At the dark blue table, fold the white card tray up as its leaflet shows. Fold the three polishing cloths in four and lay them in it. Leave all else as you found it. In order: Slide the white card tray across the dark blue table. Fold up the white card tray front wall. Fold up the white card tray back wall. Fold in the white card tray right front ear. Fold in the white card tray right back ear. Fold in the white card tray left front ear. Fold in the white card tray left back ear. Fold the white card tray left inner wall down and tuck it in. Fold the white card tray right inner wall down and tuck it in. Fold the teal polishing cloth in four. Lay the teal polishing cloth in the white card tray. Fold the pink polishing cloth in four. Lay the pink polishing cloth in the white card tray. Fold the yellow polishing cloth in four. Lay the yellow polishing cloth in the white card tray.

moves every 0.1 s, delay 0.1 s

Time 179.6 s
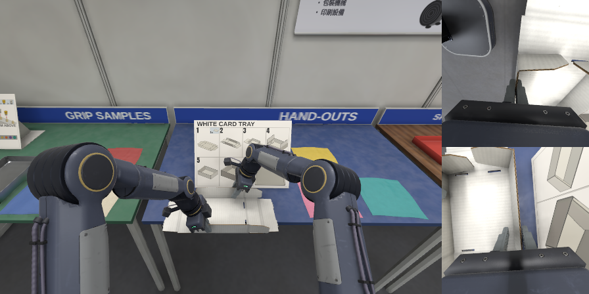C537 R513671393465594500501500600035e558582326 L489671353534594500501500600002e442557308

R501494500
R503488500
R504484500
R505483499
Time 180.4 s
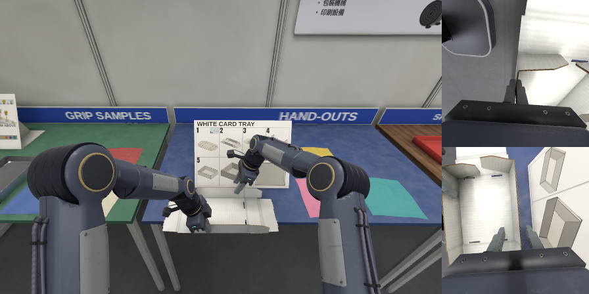C537 R516661393465594501501499600045e560578323 L489671353534594500501500600002e442557308

R516494506506502497500
R518496507508502497482
R520498508508502496500
R520498509508503496492
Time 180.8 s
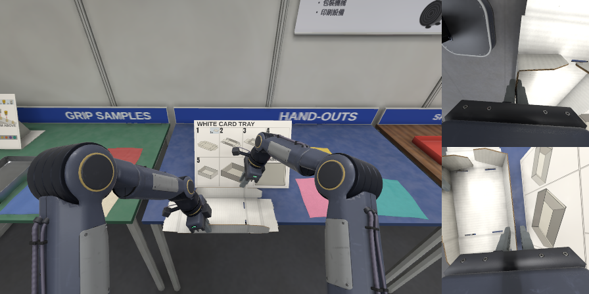C537 R522658396469595510504490599016e562574320 L489671353534594500501500600002e442557308

R519500508507502497500
R521501508505502497494
R520505508
R518508507
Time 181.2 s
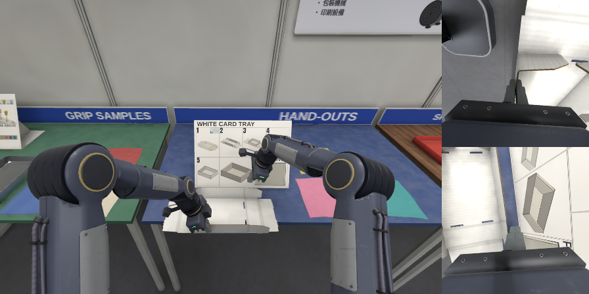C537 R531658400475595520506481598000e564572318 L489671353534594500501500600002e442557308

R512514504
R506516502501500500500
R501517500
R500518499
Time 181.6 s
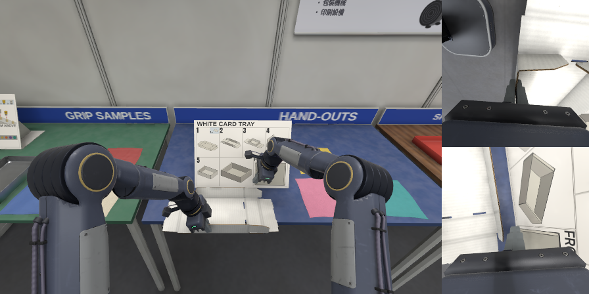C537 R536663403475595521506480598000e567576320 L489671353534594500501500600002e441557308

R500515499
R500512499
hold
R500501499
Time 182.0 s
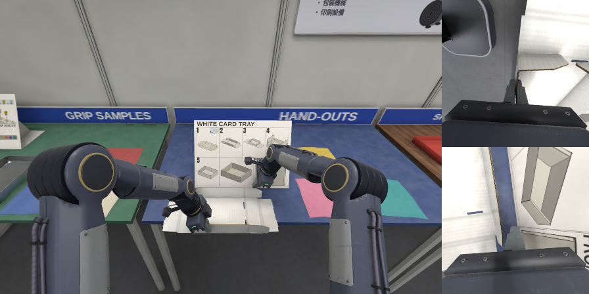C537 R536670403475595521506480598000e567579322 L489671353534594500501500600002e442557308

hold
hold
R500499497
R500500495
R500500494499500500500
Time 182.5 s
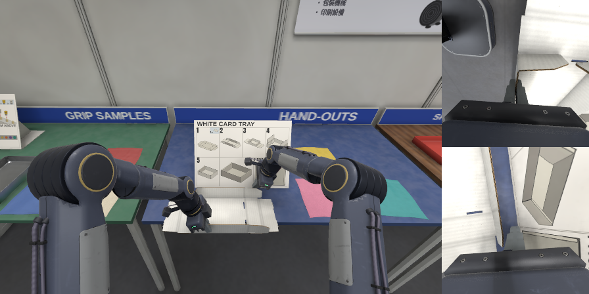C537 R536671402475595521506480598000e567579322 L489671353534594500501500600002e442557308

R500500493
R500500493
R500500493
R500500493499500500500
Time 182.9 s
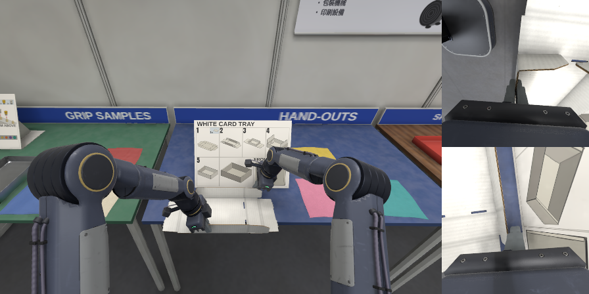C537 R537671400475595520506481598000e568577321 L489671353534594500501500600002e442557308

R501500493
R501500493499499500500
R500500492498499500500
R500501492
